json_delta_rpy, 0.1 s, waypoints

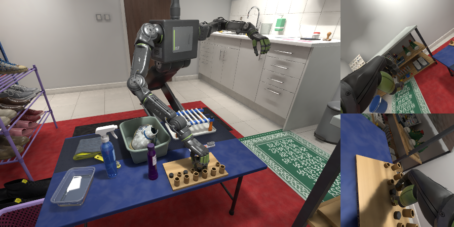R 588 -307 37, 22 -17 -96, 87 48 11, 13, tips 15 27 124, 15 67 126, 6 44 74, -10 40 66, -21 39 60. L 394 411 446, 36 -14 -92, -85 35 -39, 30, tips 15 -24 124, 21 -69 126, 4 -70 125, -13 -71 121, -27 -72 110. Base. Camera 980 -777 631, -70 54 -47, 61 79 0

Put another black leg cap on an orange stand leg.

{"right": {"position": {"x": 1.7, "y": -1.5, "z": -8.6}, "rotation": {"roll": 0.1, "pitch": 0.1, "yaw": -0.6}, "grip": 0.16, "thumb": {"thumb_x": -0.2, "thumb_y": -1.5, "thumb_z": 0.4}, "index": {"index_x": -0.5, "index_y": 0.5, "index_z": 0.2}, "middle": {"middle_x": -0.2, "middle_y": -0.8, "middle_z": 0.4}, "ring": {"ring_x": -0.1, "ring_y": 0.3, "ring_z": -0.1}, "little": {"little_x": 0.1, "little_y": 0.0, "little_z": 0.4}}, "left": {"position": {"x": -0.7, "y": 0.2, "z": 0.4}, "rotation": {"roll": 0.3, "pitch": 0.1, "yaw": -0.2}, "thumb": {"thumb_x": 0.1, "thumb_y": 0.3, "thumb_z": 0.1}, "index": {"index_x": -0.2, "index_y": 0.2, "index_z": -0.5}, "middle": {"middle_x": 0.0, "middle_y": -0.1, "middle_z": -0.6}, "little": {"little_x": -0.1, "little_y": -0.1, "little_z": 0.0}}, "base": {"forward": 0.1, "left": 0.1, "turn_left": 0.0}}
